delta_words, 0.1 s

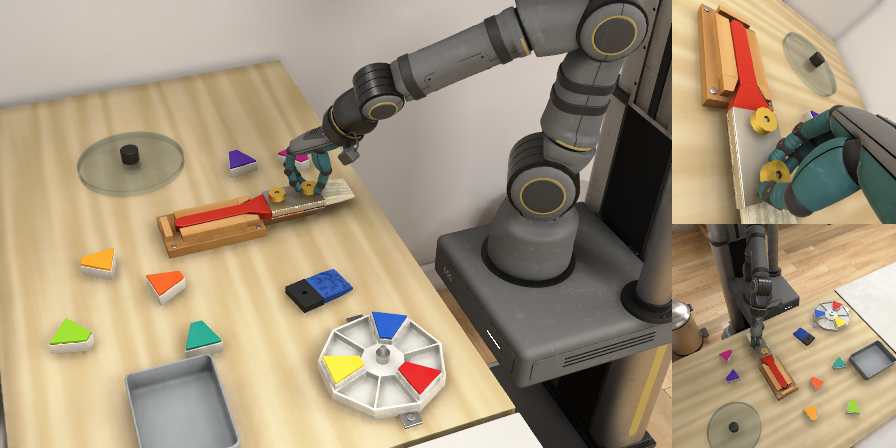R -40 797 1081, 0 100 0, -90 0 43, 17, tips 13 25 104, 19 53 105, 3 55 105. Base. Camera 843, 0 63 78, 100 0 0

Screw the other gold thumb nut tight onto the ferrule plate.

R left 2 cw 17 tipleft 1 close 15t503520493i499488496m500493497 B500500500
